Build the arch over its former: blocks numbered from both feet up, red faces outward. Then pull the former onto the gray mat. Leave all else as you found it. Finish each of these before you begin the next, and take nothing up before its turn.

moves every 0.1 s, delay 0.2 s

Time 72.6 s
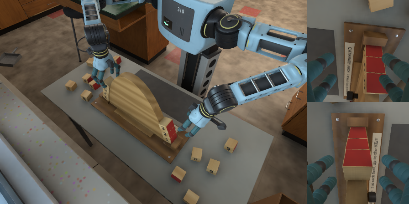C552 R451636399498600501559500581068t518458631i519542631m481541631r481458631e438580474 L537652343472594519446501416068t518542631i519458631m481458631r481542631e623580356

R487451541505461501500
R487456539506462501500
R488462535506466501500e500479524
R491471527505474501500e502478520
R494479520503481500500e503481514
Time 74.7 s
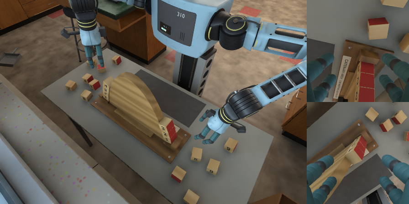C552 R448609390492600505471493595068t518458631i519542631m481542631r481458631e427568458 L555652334469594513465501406068t518542631i519458631m481458631r481542631e636580365

B505501515
hold
hold
hold
hold
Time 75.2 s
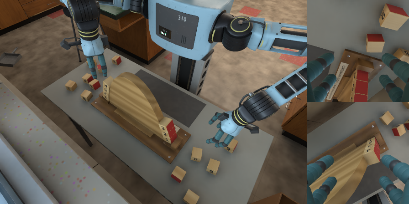C552 R451609382491600505465493593068t518458631i519542631m481542631r481458631e425568448 L561651333468594510470501404068t518542631i519458631m481458631r481542631e640580368

hold
hold
hold
hold
hold
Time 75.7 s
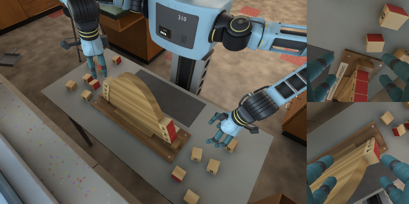C552 R451609382491600505465493594068t518458631i519542631m481542631r481458631e425568448 L560652333468594511470501405068t518542631i519458631m481458631r481542631e640580368

hold
R496505506501494500500t500506500i500495500m500495500r500505500 L499502499t500495500i500505500m500505500r500495500
R492511513502487501500 L497506497
R486521523503477501500i500495500m500495500r500505500 L494511495t500495500i500505500r500495500
R480529530505468501500i500496500m500496500r500504500 L492514493i500504500m500504500r500496500
R476536536507461501500t500506500i500490499m500490499r500509499 L491519490t500494499i500509499m500509499r500491499
